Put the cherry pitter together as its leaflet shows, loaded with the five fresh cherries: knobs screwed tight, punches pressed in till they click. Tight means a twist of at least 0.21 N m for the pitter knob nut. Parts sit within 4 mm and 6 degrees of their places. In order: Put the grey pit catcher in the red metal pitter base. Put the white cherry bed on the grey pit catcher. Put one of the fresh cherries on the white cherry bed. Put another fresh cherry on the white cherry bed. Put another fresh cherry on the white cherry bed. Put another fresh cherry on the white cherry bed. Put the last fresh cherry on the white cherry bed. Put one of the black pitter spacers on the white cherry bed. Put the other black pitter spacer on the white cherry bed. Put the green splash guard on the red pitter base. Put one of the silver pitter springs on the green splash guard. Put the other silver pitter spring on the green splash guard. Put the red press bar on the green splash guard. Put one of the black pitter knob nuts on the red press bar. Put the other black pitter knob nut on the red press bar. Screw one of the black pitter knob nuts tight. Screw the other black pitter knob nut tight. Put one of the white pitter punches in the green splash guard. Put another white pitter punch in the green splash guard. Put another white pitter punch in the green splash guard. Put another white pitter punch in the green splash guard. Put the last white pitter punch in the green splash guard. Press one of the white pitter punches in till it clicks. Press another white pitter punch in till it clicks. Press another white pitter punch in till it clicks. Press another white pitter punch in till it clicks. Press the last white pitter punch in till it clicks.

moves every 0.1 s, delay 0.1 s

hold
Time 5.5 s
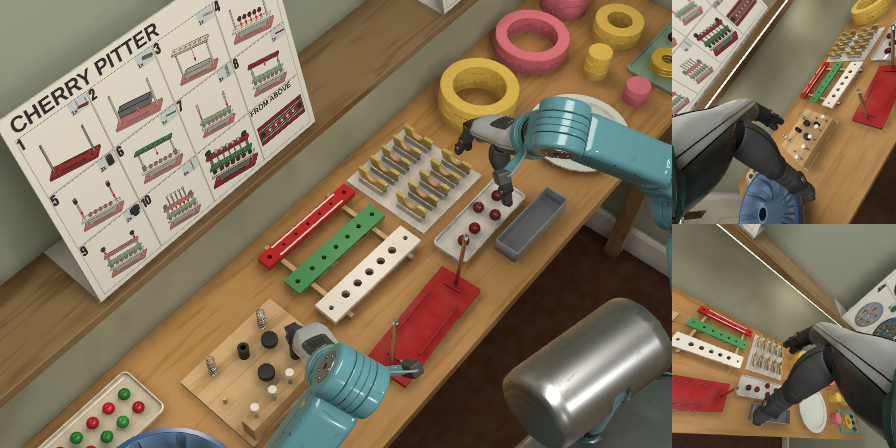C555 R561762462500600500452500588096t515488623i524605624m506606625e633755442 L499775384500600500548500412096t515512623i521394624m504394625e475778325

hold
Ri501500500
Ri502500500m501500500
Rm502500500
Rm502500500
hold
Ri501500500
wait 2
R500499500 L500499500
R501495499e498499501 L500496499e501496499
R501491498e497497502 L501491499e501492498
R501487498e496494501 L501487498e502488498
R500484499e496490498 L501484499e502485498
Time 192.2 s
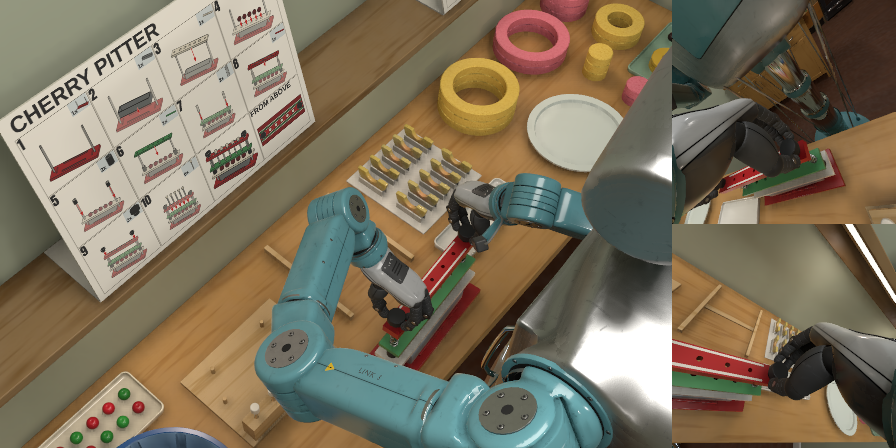C555 R559800462499600500453500588022t515528624i524565625m506565625e642772434 L528800421500600500408500538022t515473624i524437626m506436625e495737367

R500500500500498500500t500499500i500501500m500501500 L499500500500498500500t500501500i500499500m500499500
R500500500500496500500t500499500i500502500m500502500 L499500500500495500500t500502500i500498500m500498500
R500500500500491500500t500499500i500502500m500502500 L499500500500490500500t500502500i500498500m500498500
R500500500500481499500t500498500i500503500m500503500 L500500500500480500500t500503500i500498500m500498500
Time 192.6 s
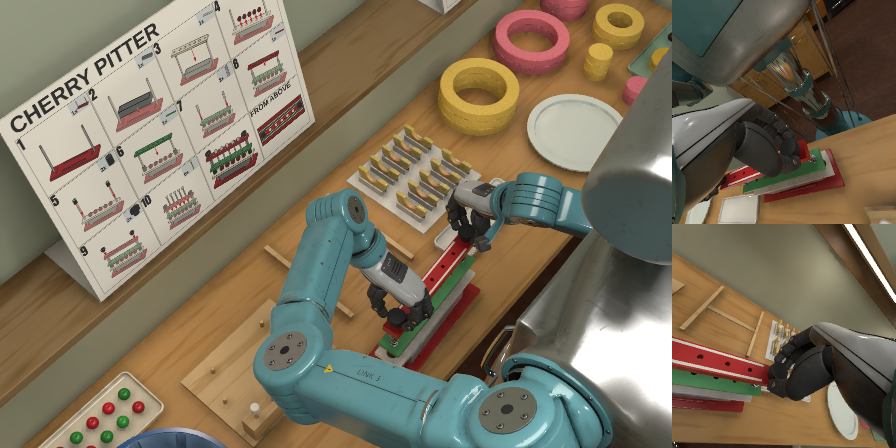C555 R559800462499600500450500586026t515526624i524567625m506567625e642772435 L528800421500600500406500534026t515475624i525434626m506434625e494737367

R500500500500469500500t500495500i500505500m500505500 L500500500500469500500t500505500i500492500m500494500
R499500500500456500500 L500500500500456500500t500503500i499493499
R500500500500447500500e527462562 L500500500500448500500i499495499
R500500500500444500500i499501500 L500500500500444500500i499499500
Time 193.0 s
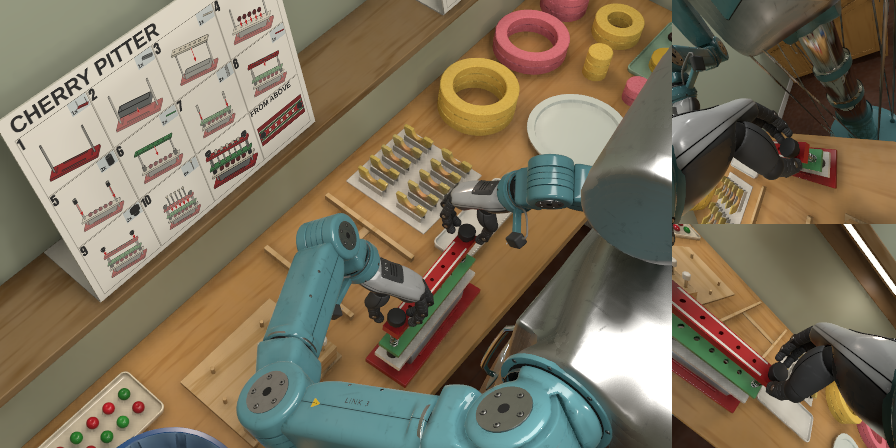C555 R559800462500600500414500551035t515522625i524571625m506571625e651766447 L528800421500600500401500484036t515479624i524427626m506428625e490740356

R501500500499444500500m500501500 L500500500500444500500
R501500500498445500500 L501500500501445499500i500501500e507518460
R500499502499446500500e483472536 L501500500501446499500
R500499502499445501500 L501500500501445500500e527533474
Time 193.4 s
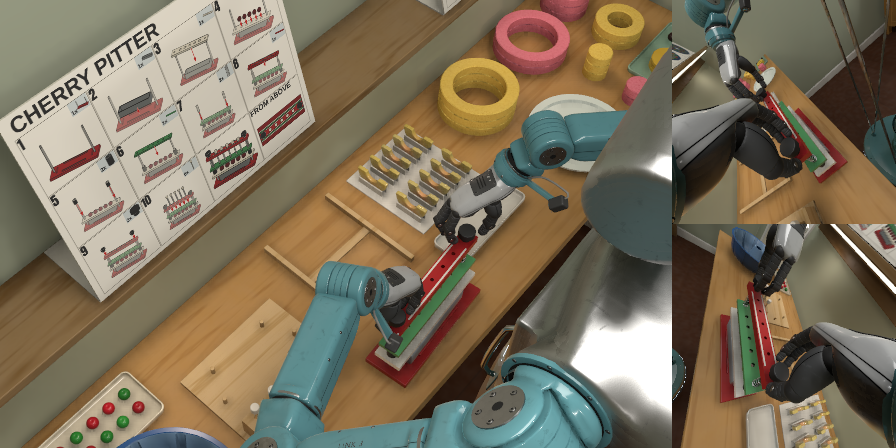C555 R559801462501600501404501473036t515521624i524572625m506572626e654748472 L528801421500600499443499418037t515479624i523428626m506427625e489745337

R500500500499444500500 L500499501501444501500
R499500500499443500500 L500499501501443501500
R499499499499443500500 L499500501501443501500
R499499499499443500500 L499500500500443501500
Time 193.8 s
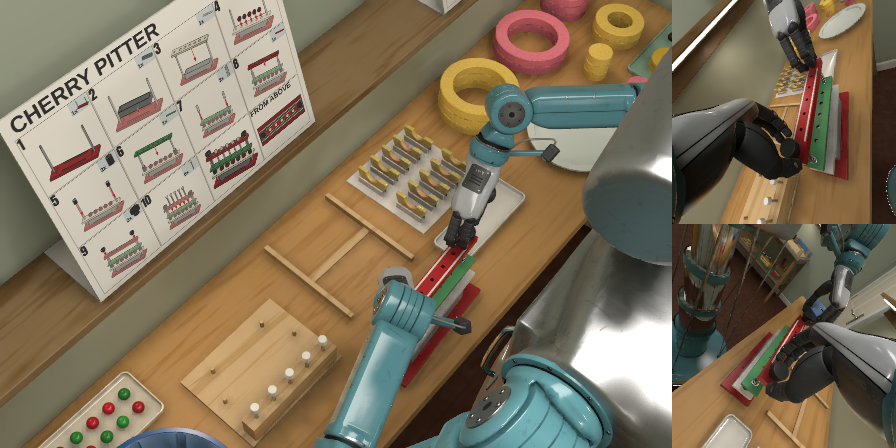C555 R559801462499600501452501412036t515521624i524572625m506573626e640744480 L528800421501600500519500402036t515479624i524428625m506427625e502759330

R500500499499443499500 L500500500500443501500
R500500499500443499500 L501500500499442501500e554519532
R500499499500446499500 L501500499499446501500
R499499500501458499500e464489501 L501500499499459501500
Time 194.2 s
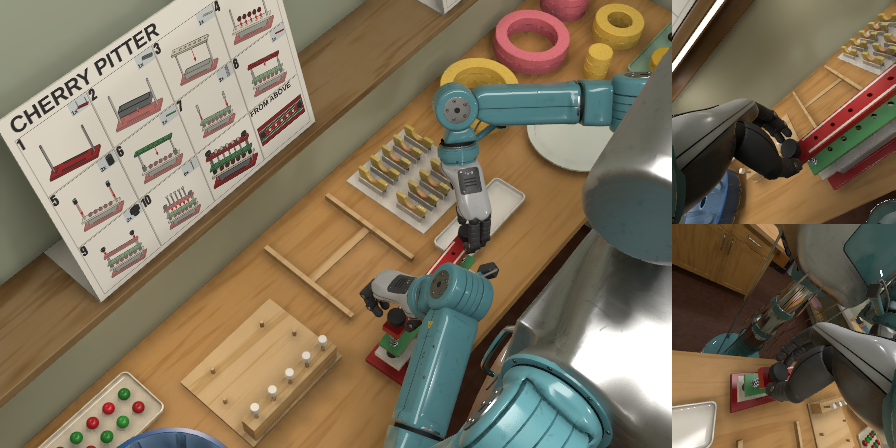C555 R559800462499600499531500405036t515521624i524572625m506573626e620744481 L528800422501600501585499447036t515479624i524428625m506427625e524770338

R499500500501472499500 L501500499499473501500
R500500500500486499500 L501500500499486501500
hold
hold
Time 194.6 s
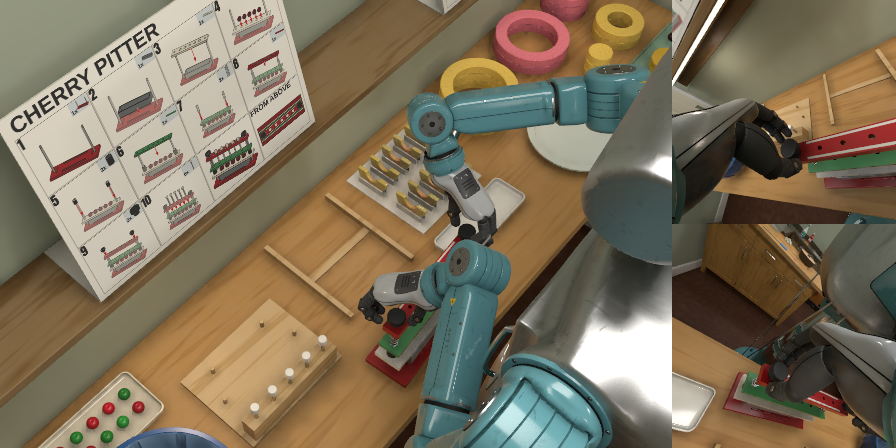C555 R559800462500600499561500421036t515521624i524572625m506573626e609741481 L528800421500600500598500479036t515479624i524428625m506427625e536771347

Rt501501500m500499500 Lm500501500
Rt501506500i500495500m500494500 L500500500500501500500t501495500i500505500m500505500
R500500500501501500500
R500500500500502500500t500505500i500495500m500494500 L501500500500502500500m500505500
R501500500500503500500t500505500i500495500m500494500 L501500500500503500500t500496500i500505500m500505500
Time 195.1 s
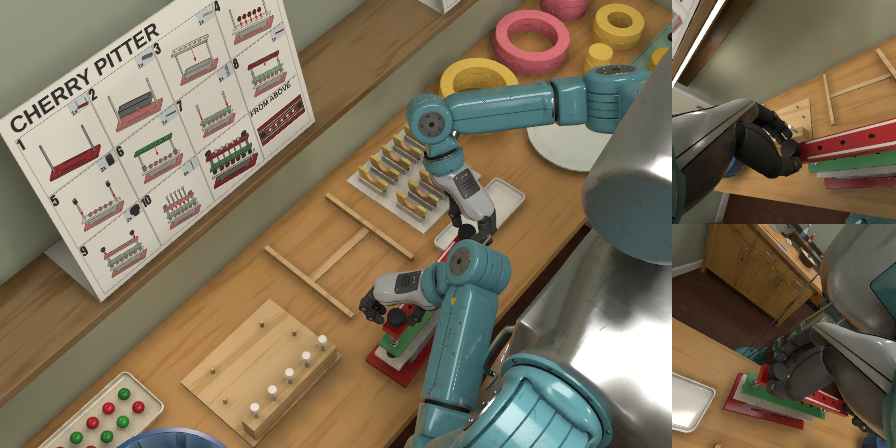C555 R559800462500600500561500421028t515525624i524569625m506568626e609741481 L528800421500600500598500478030t515476624i524431625m506431625e536771347

R501501500500504500500t499500500i500495500m500494500 L500501500500505500500t500501500i500505500m500505500
R500501500500507500500i500495500m500500499 L500501500500507500500i500505500m500505500
R500501500500516500500t501506498i500498499m500497498 L500500500500515500500t500496499i500501499m500502499
R500501501500526500500t502514496i499497498m500494497 L500500500500526500500t501488498i499504499m500504498e476498483
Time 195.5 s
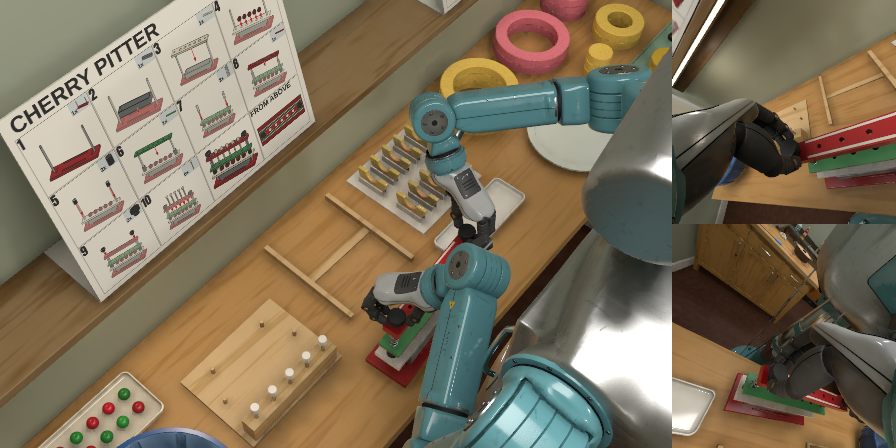C555 R559800462500600500556500417025t515525625i524564626m506565626e611742481 L528800421500600500596500472025t515476624i524435626m506436626e534772346

R500500500500539500500t503520495i499493498m500491497 L501501501500540500500t501482495i499507497m500507496
R500500500500550500500t503519495i499492498m500490497e543501504 L500500501500550499500t501482495i499509497m499508496
R500500500500556500500 L500500500500555499500t501482495i499509497m499508497
R501500500500557501500 L500500500500557500500e445472477
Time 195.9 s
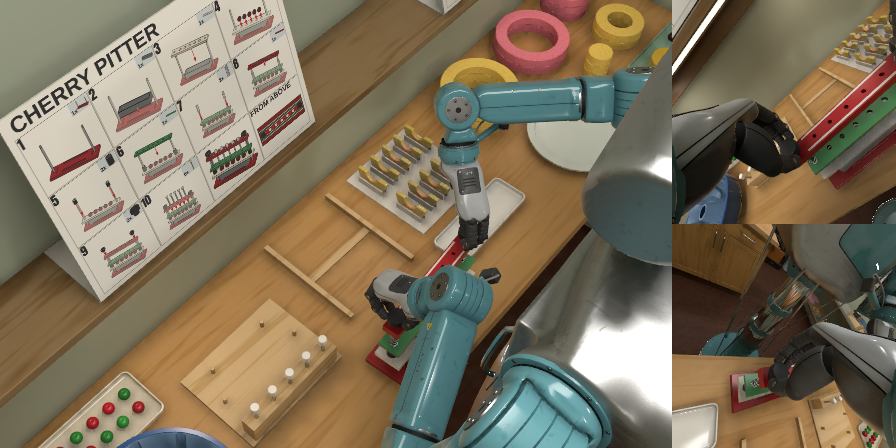C555 R559800462500600500506500400022t515528624i524564625m507565625e623743482 L528801421500600500569500427022t516473624i524436625m506436625e521769336

R501501500500557501500 L500500500500557500500
R501501500500556500500m499490496 L500500500500557499500
R501500500499555500500 L500500500500555499500
R500500499499554501500e536511480 L500500500500554499500
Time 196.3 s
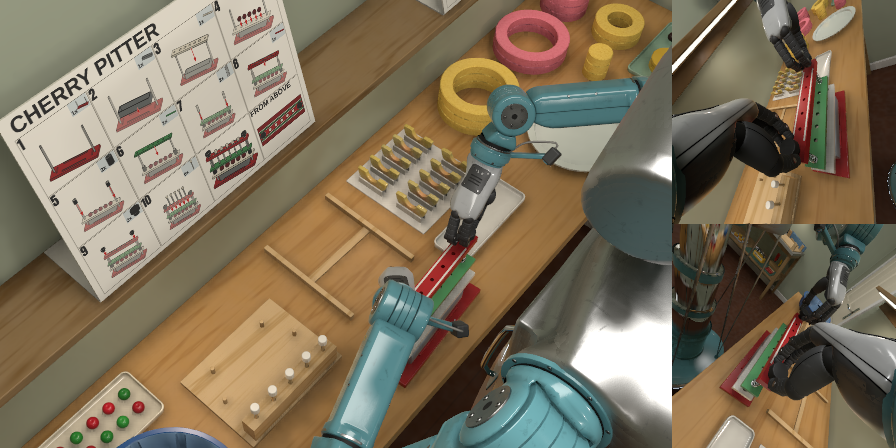C555 R559800462501600501431501427022t515528624i524564625m507565626e643741481 L528801421499600499493499400022t516473624i524436625m506436625e499756330

R501501499500554501500e529527466 L500500500500554499500
R501501499501554500500 L499500500500554499500
R500500500501555500500e508540451 L499500500500555499500
R500500500500557501500 L500500500500556500500
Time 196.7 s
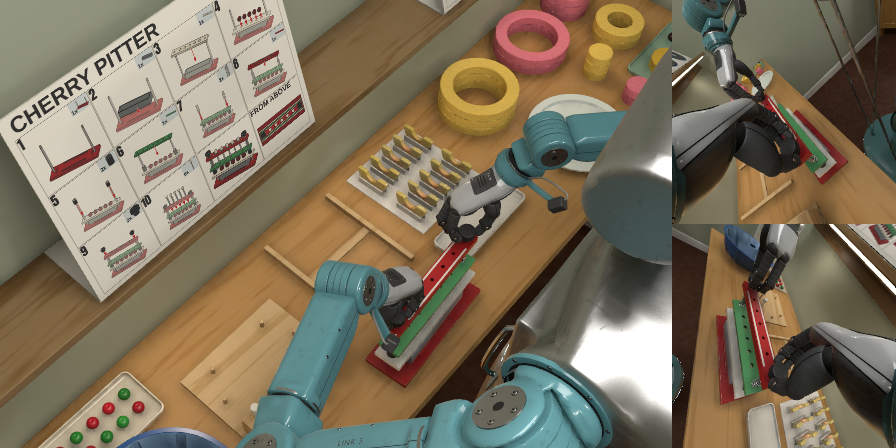C555 R559801462500600500400500496022t515528624i524564625m506565625e655749470 L528801421499600500425500434022t516473624i524436625m506436625e488743340

R500500500500558501500 L500500500499557500500
R500500500501557500500 L500500500499556500500
R500500500501546499500 L500500500500545500500
R500500500501532499500 L500499500500531500500
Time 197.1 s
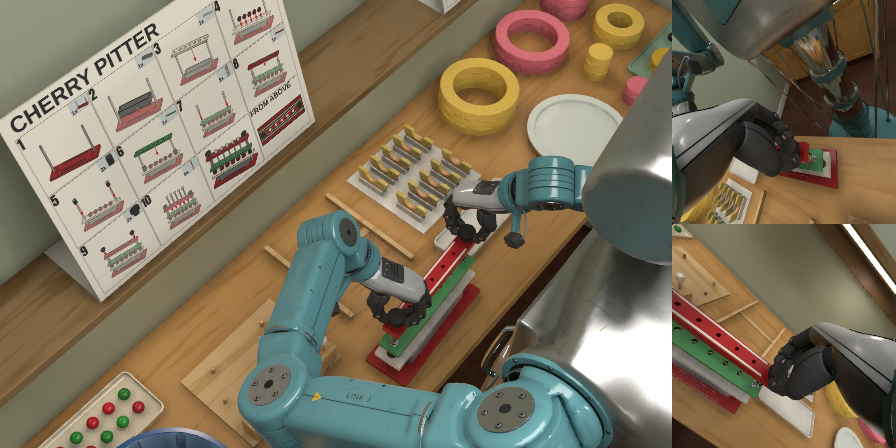C555 R559801462499600499429500570022t515528624i524564625m506564625e649767445 L528801421500600500400500509022t516473624i524436625m506436625e491739360

R500500500500517499500t503518494i498491497 L500499500500517500500t500485496
R500500500500507500500 Lt499489497i499507498m501506498
hold
Lt499488497
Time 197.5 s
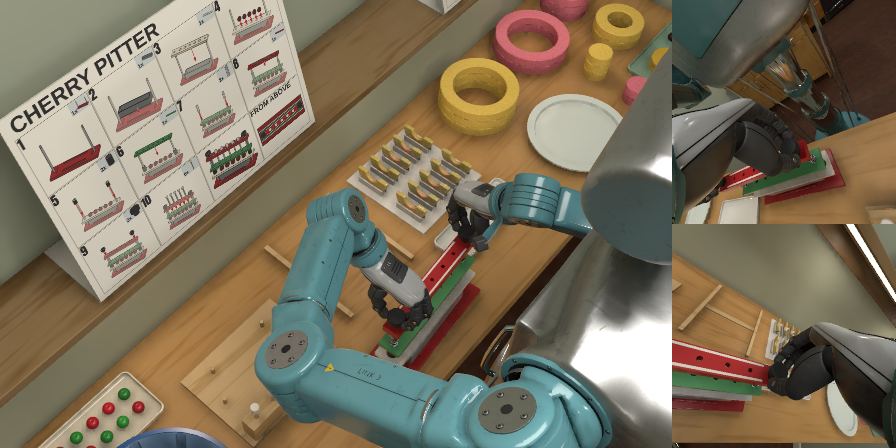C555 R559801462499600499453500588022t516528624i524564625m506564625e642772435 L528801421501600500407501538022t516473624i524436625m506436625e495737367

hold
Rt501511497i499495498m500495498 Lt500493498i499504499m500504498
R500500500500499500500t500502500i500499500m500499500 Lt500499500i500501500m500501500
R500500500500498500500t500499500i500501500m500501500 L499500500500499500500t500501500i500499500m500499500
R500500500500496500500t500499500i500501500m500501500 L499500500500496500500t500501500i500498500m500498500
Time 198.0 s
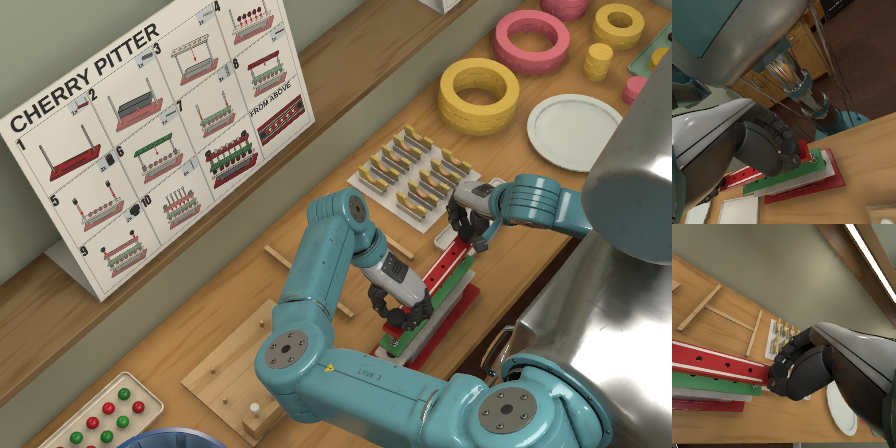C555 R559801462499600500453500588023t516527624i524565625m506565625e642772435 L528800421500600500407500538023t515474624i524435625m507436625e495737367

R500500500500491500500t500498500i500502500m500502500 L500500500500490500500t500502500i500498500m500498500
R500500500500480500500t500498500i500503500m500503500e517490523 L500500500500480500500t500503500i500498500m500498500
R500500500500467500500t500495500i500506500m500507500 L500500500500467500500t500504500i500496500m500494500
R500500500500455500500m500505500 L500501500500455500500t500503500i500496500
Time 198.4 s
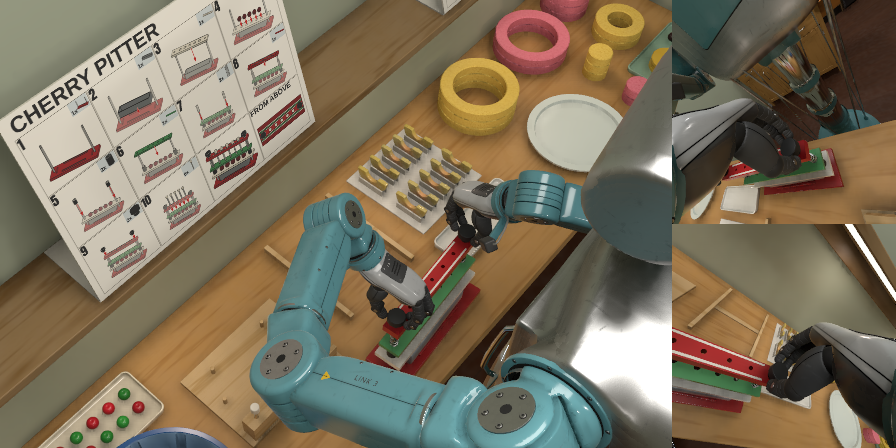C555 R559801462500600500440500580028t516525624i524567625m506567626e646770440 L528800422500600500403500523028t515476624i524433625m507433626e493738363

R500500499500447500500t500497500 L500500500500447500500
R500500499500443500500 L500500499500444500500i500498500
R501500500499443500500 L500500500500444499500
R501499502499445500500 L501500500501446499500e508519461
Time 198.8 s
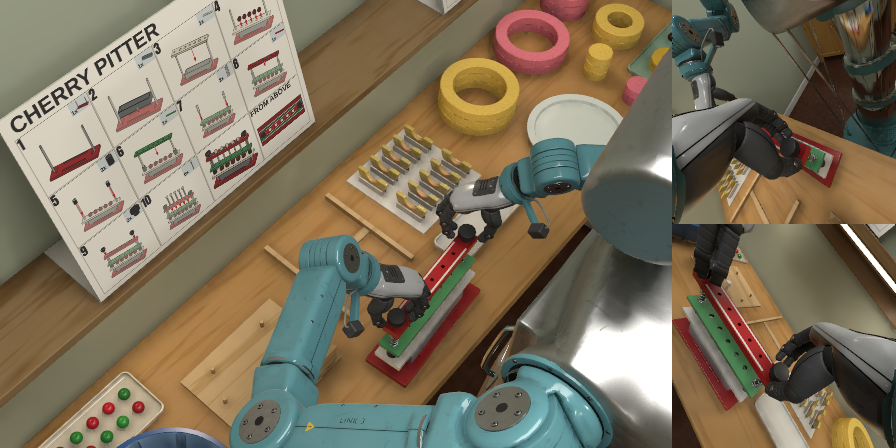C555 R559801461500600501402500520036t516521624i524572625m506572626e655755462 L528801421499600499412499453035t515478624i524429625m507428626e488742345

R500499502499447500500 L501499500501446500500
R500499502499446500500 L500500500501445500500
R500499501499444500500 L499500500501444500500
R499499500498443500500 L500500501500443501500
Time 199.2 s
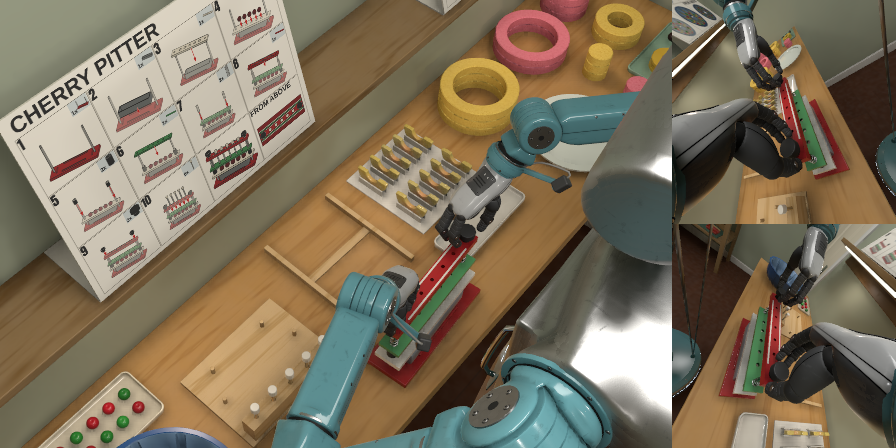C555 R560801462501600501416501445036t516521624i524572625m506572626e648743478 L528801421500600499471499404036t515479624i524428625m507427626e494752332

R499499499499443500500 L500500501500442501500
R499499499499442500500 L500500500500442501500
R499500499499442500500 L500500499500443501500
R499500500500443499500 L500500500499443501500
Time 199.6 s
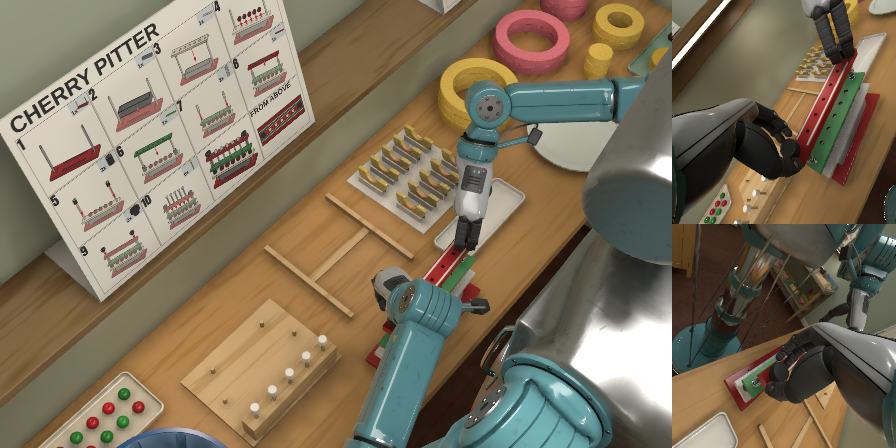C555 R559801462499600500483500401036t516521624i524572625m506572626e630744482 L528800422501600500550499414036t515479624i524428625m507427626e514766333

R500499500501447499500 L500500500499447501500
R500499500501460499500 L502500499499460501500e535504528
R499499500500474499500e479491501 L502501499499475501500
R499500500500487499500 L501500500499488501500
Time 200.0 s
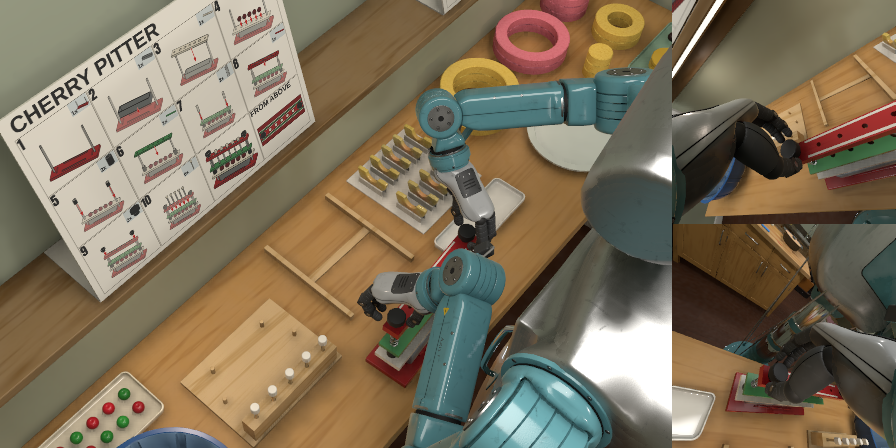C555 R559801462499600500552500415036t516521624i524572625m506572626e612743481 L528800422501600501595499469036t515479624i524428625m507427626e534772344

hold
hold
R500500500500501500500t499502500i500499500m500498500 Lt500499500i500501500m500502500
Rt499506500i500495500m500494500 L500500500500501500500t500495500i500505500m500506500
